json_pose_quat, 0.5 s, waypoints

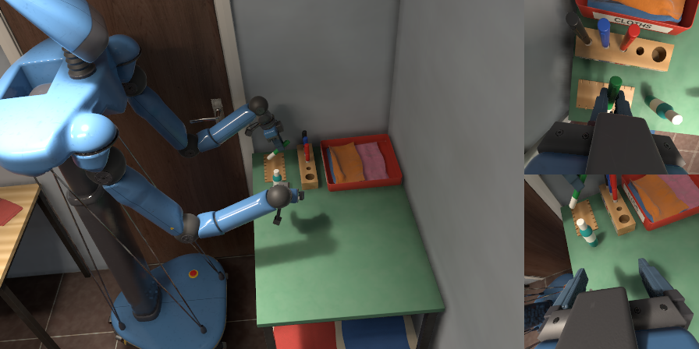R 581 -9 928, 13 70 -71, 98 -19 0, 94. L 571 288 906, 30 -1 -95, -2 -100 0, 17. Base. Camera 582 -1229 2217, -5 72 -69, 99 -4 -11
{"right": {"position": [0.581, -0.009, 0.928], "rotation": [0.244, -0.713, -0.587, -0.296], "gripper": 0.094}, "left": {"position": [0.571, 0.288, 0.906], "rotation": [0.002, 0.988, -0.011, 0.152], "gripper": 0.017}, "base": [0.000, 0.000, 0.000]}

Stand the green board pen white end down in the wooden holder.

{"left": {"position": [0.604, 0.242, 0.932], "rotation": [0.013, 0.903, -0.023, 0.428], "gripper": 0.012}}
